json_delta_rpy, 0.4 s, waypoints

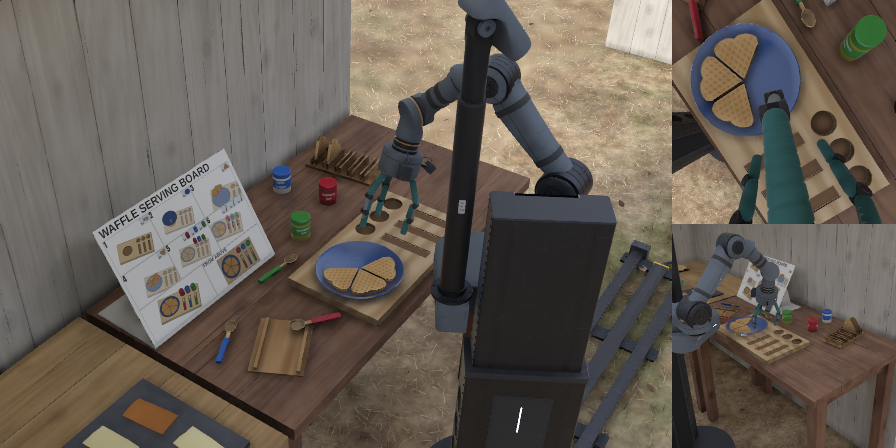R 301 322 95, -25 24 -94, 38 91 13, 106. Base. Camera -1511 322 1468, 79 5 -61, 7 -100 0

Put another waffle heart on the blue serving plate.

{"arm": {"position": {"x": 76.6, "y": 22.9, "z": 8.3}, "rotation": {"roll": -4.8, "pitch": 18.8, "yaw": -41.3}}}
